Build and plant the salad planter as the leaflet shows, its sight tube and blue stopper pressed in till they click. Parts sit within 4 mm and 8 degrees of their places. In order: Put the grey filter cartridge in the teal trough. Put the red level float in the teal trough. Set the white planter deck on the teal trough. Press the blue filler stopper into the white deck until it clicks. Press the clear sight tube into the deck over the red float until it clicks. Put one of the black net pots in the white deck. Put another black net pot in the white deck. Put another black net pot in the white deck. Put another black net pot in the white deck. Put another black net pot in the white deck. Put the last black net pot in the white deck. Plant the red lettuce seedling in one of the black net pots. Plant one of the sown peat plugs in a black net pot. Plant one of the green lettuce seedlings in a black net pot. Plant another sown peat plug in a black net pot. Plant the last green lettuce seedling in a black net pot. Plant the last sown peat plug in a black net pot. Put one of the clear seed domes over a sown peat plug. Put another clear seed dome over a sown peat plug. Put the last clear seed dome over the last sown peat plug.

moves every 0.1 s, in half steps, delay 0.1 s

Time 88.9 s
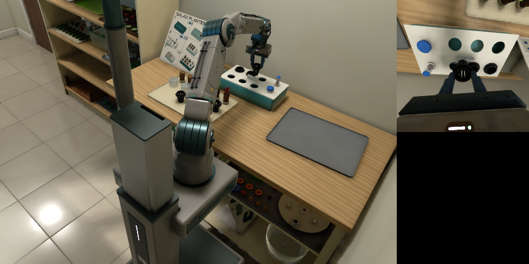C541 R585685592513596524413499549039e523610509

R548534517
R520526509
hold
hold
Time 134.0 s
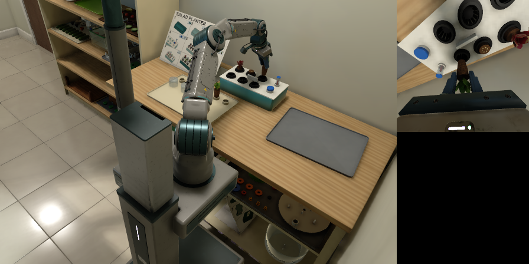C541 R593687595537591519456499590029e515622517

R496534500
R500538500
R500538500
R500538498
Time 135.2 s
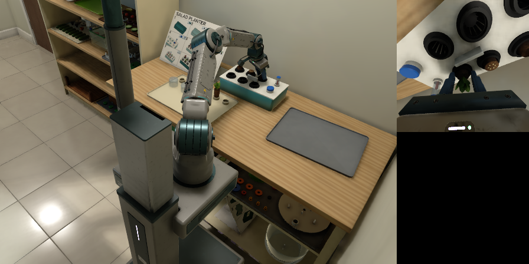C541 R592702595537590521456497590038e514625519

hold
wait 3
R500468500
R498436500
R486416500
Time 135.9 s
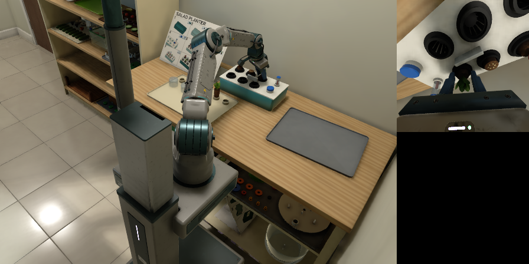C541 R592700595537590521456497590038e514625519

R466430499498498502505
R430458502496492506500e460470487
R398486501492488510500
R378506500488486514500
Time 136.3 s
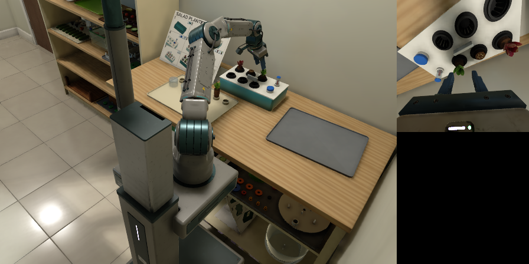C541 R586686595536591521455497589043e510618516

R374512502486484516500
R376518500485482518500
R376522498485480518500
R378528498483480518500
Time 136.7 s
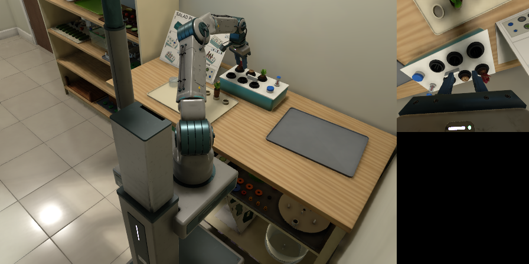C541 R564688596526595517446500584043e500614514

R378532500483480520500
R380536501485482518500e468514507
R382538499487482518500e464516507
R384544499488484514500e466520507
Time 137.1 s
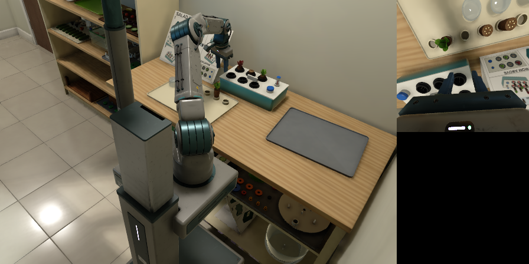C541 R536694596510599508434501575043e494615514

R392544501490486512500e470520507
R410540499492490510500
R432530498494494508500
R464516499
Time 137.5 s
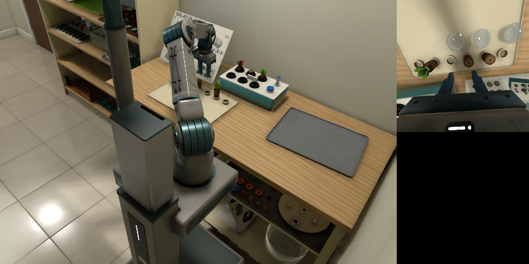C541 R515703596502600501427500568043e487618515

R488506502
hold
hold
hold
R502520498
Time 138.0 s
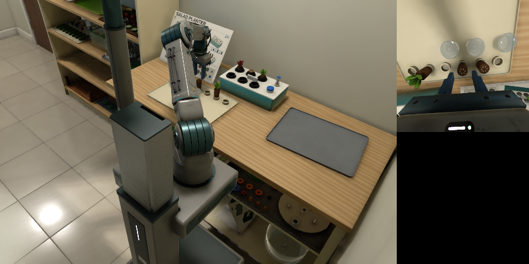C541 R510705596500600500426500568043e486620515

R502538496
R502544496
R500532500
R500518500
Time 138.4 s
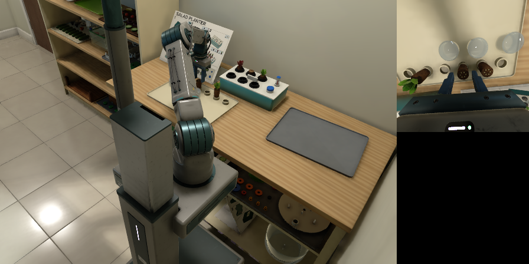C541 R510711595500600500426500568043e486622516

hold
hold
R500498498502500500482
hold
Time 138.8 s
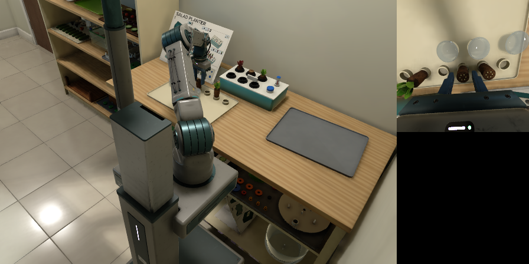C541 R510713595500600500426500568043e486623517

R500498500500500500500
R500500500500500500494
hold
R500500498500500500500
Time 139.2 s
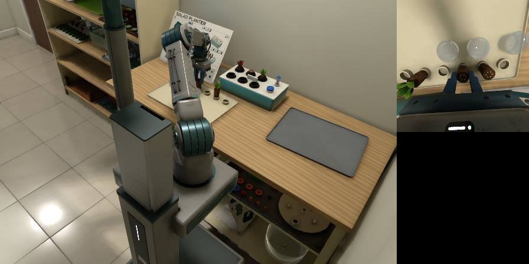C541 R510713595500600501426500568029e485622517

hold
hold
R504470500
R512442498
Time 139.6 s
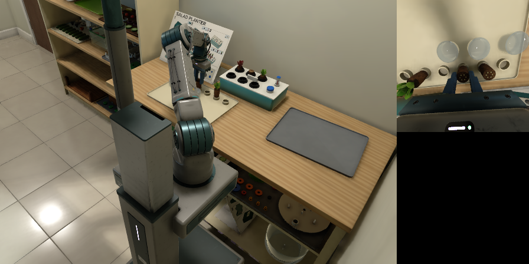C541 R510713595500600500426500568029e485622517

R542428491
R571438482
R593444479e540472489
R601448477e542476491
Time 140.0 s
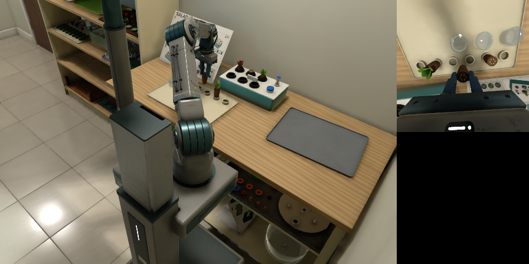C541 R520700593500600501426500568029e489616514

R603450475
R603452475
R607460475
R609470475
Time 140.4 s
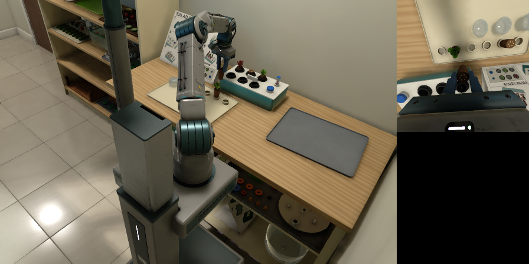C541 R540690588500600501426500568029e499612512

R611484473
R611488475
R611494473500502500500
R607498475e560522504
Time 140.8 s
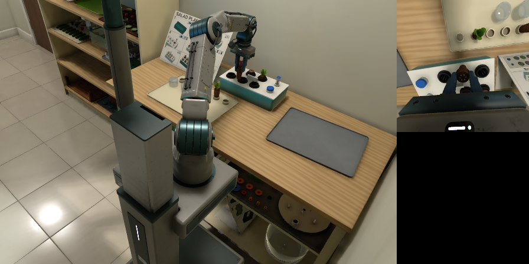C541 R563687583500600500426500568029e512611512

R591500479
R566500484
R536500491
hold
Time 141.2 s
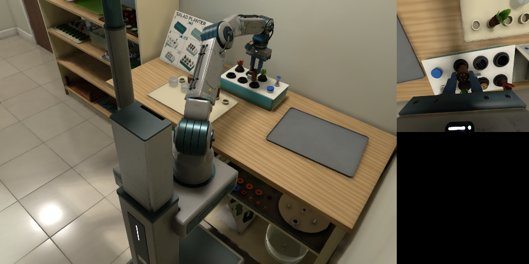C541 R579687579500600500427500568029e522615512

hold
hold
hold
R502512500
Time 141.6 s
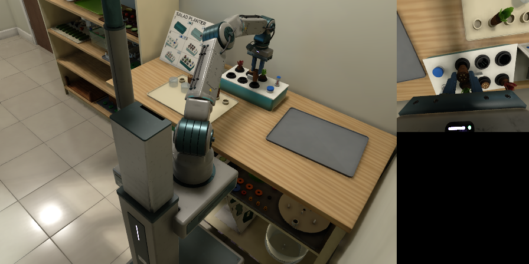C541 R580687579500600500427500568029e523616512

R502526500
R502538500
R500538500
R500538500
